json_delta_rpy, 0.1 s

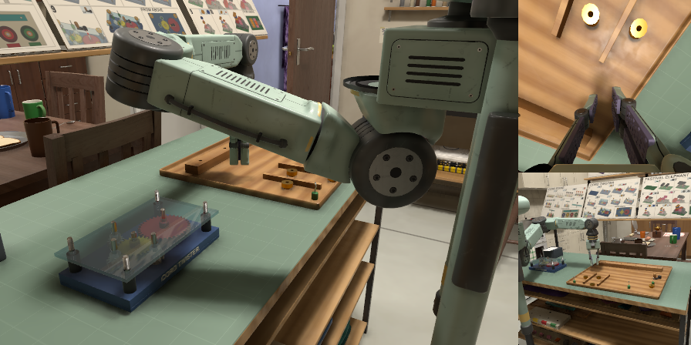R 608 -238 69, 0 0 -100, -49 87 0, 24. Base. Camera 127 559 384, 44 -82 -36, -88 -47 0

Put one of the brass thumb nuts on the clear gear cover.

{"arm": {"position": {"x": -11.9, "y": -9.4, "z": 1.4}, "rotation": {"roll": 0.1, "pitch": 0.0, "yaw": 8.0}, "grip": 0.36}}
